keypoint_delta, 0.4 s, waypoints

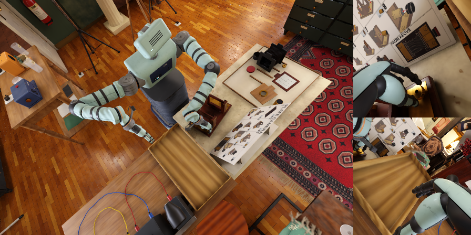R -329 783 263, 0 100 0, 77 0 -64, 81, tips 13 -10 103, 18 89 104, 3 90 105. L -1 991 344, 0 100 0, -95 0 31, 4, tips 1 -29 105, 25 -53 106, 6 -38 58. Base. Camera 1037, -18 89 41, 98 20 0

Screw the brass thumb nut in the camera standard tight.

R500500500500500500500500500 L500500500491501503509501497t505507500i494493500m500500499 B500500500
